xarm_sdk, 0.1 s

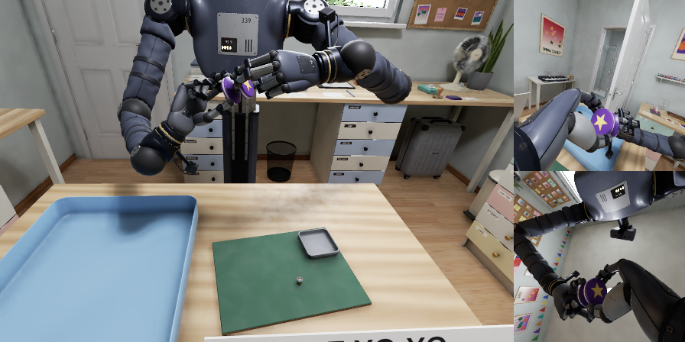R 487 4 350, 26 83 49, -87 -2 49, 48, tips 16 17 124, 22 82 128, 6 79 125, -10 43 56, -22 42 51. L 496 40 374, -26 -83 -49, -80 47 -37, 47, tips 15 -14 124, 24 -76 126, 6 -77 125, -10 -41 56, -22 -41 51. Base. Camera 1038 57 504, -85 2 -52, 0 100 4
right.set_servo_cartesian([486.8, 3.8, 350.3, 45.1, 45.9, 127.1])
right.set_gripper_position(427)
right.move_thumb(15.9, 17.1, 124.0)
right.move_index(22.0, 81.7, 127.8)
right.move_middle(5.9, 79.1, 124.7)
right.move_ring(-9.8, 43.1, 55.9)
right.move_little(-21.9, 42.2, 50.8)
left.set_servo_cartesian([496.2, 40.4, 373.7, -143.5, -52.1, -150.7])
left.set_gripper_position(419)
left.move_thumb(15.4, -13.9, 124.5)
left.move_index(23.8, -75.9, 125.7)
left.move_middle(6.4, -76.5, 125.4)
left.move_ring(-10.2, -41.3, 56.3)
left.move_little(-21.7, -41.4, 50.9)
base.move(0.0, 0.0, 0.0)

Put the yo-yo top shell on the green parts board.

right.set_servo_cartesian([485.3, 2.0, 352.8, 15.9, 59.2, 91.1])
right.set_gripper_position(297)
right.move_thumb(15.0, 50.1, 114.0)
right.move_index(21.2, 78.5, 127.6)
right.move_middle(5.2, 52.2, 114.4)
right.move_ring(-9.9, 43.3, 55.9)
right.move_little(-21.6, 42.2, 50.7)
left.set_servo_cartesian([497.2, 42.8, 374.8, -160.8, -58.4, -129.4])
left.set_gripper_position(289)
left.move_thumb(18.3, -51.6, 113.5)
left.move_index(21.2, -54.0, 120.6)
left.move_middle(5.8, -56.8, 119.1)
left.move_ring(-10.2, -42.3, 55.8)
left.move_little(-21.0, -40.6, 51.3)
base.move(0.1, 0.0, 0.0)
